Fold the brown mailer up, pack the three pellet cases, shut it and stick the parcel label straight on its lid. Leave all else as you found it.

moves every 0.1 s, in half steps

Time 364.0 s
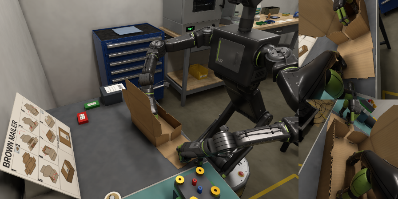C535 R499673444500600499516499401077t515499624i523592626m506591625r491540565l479540558e506609540 L537677387493600504585508448026t516481606i517425607m506456574r490460566l479461560e631614376

Ri500500499 L499502504
Rt500503500
Rt500504500
Rt500503500 Lt502500500
hold
Ri500501501m500501501 L499502506
Rr500499501 L497500507t501500501
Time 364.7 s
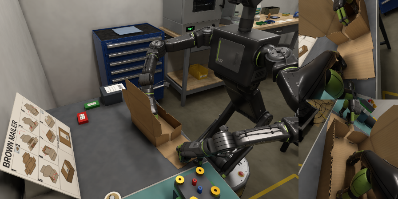C535 R499673444500600499516499401078t515499624i524593625m506591625r490541563l478540557e506609540 L537678387493600504585508448025t517481606i517425607m506456574r490460566l479461560e631614376

Rt500502500 L497500507
Rm500502501l500500501
Rr500500501
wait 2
L497502507t500499500
L498502509
hold
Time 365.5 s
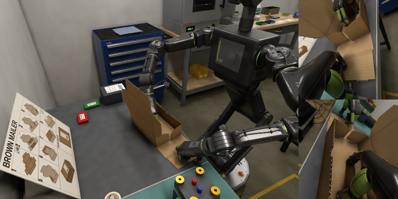C535 R499673444500600499516499401078t515499624i524593626m506591625r490540565l478540558e506609540 L536677388494600504585508448025t517481606i517425607m506456574r490460566l479461560e630614376

hold
hold
L495500507t502499500
hold
L495500507
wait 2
